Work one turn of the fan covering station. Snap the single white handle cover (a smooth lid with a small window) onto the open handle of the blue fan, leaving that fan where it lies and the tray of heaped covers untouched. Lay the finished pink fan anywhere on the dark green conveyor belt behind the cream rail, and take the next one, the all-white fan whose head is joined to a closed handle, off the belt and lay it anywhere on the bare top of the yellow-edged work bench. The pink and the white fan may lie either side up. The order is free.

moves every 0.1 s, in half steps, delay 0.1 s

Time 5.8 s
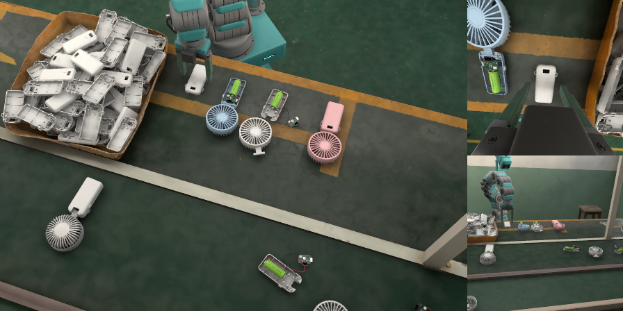C563 R471789458500600500405500532062e460716517

R502510499
R503512501
R503512501
R503512501
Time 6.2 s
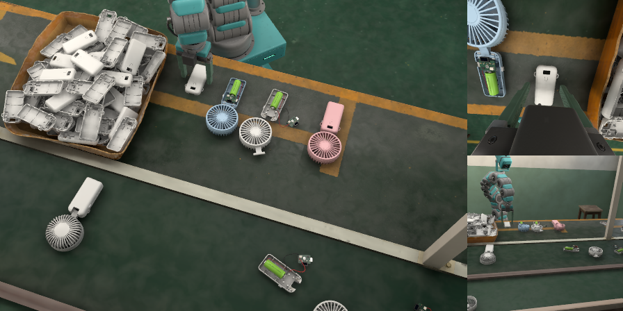C563 R471792458500600500405500532062e459717517

R500512500
R500508500
hold
R502500499
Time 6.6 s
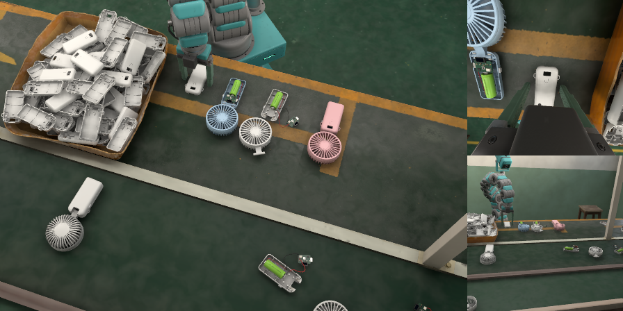C563 R472794458500600500405500532062e459718517

hold
hold
R498498501500500500473
R498500501
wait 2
